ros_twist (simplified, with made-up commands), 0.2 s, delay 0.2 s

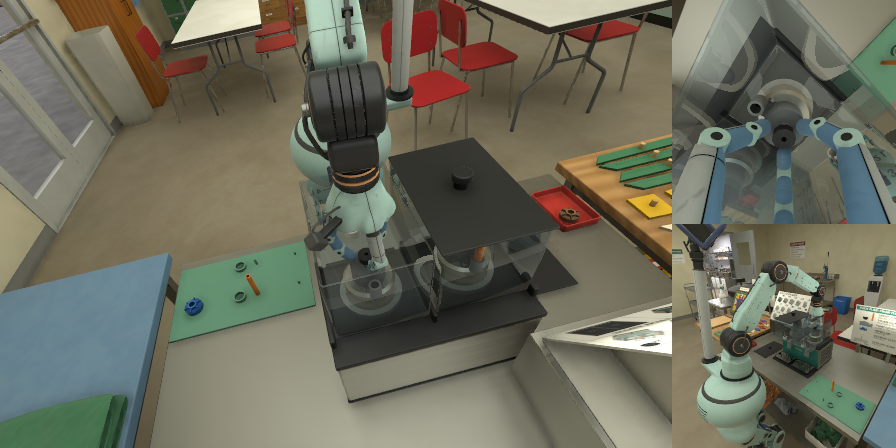R 538 -74 1010, 0 0 -100, -99 -15 0, 35, tips 0 -26 146, 22 12 147, -22 13 147. Base. Camera 868 -132 1418, -71 5 -70, 21 97 -15

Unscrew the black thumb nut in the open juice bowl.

twist: {linear: {x: 0.000, y: 0.000, z: 0.000}, angular: {x: 0.00, y: 0.00, z: 0.00}}
gripper: {position: 0.027}
thumb: {thumb_x: 0.000, thumb_y: 0.023, thumb_z: -0.003}
index: {index_x: -0.023, index_y: -0.017, index_z: 0.001}
middle: {middle_x: 0.023, middle_y: -0.014, middle_z: 0.001}
cmd_vel: {linear: {x: 0.000, y: 0.000}, angular: {z: 0.00}}
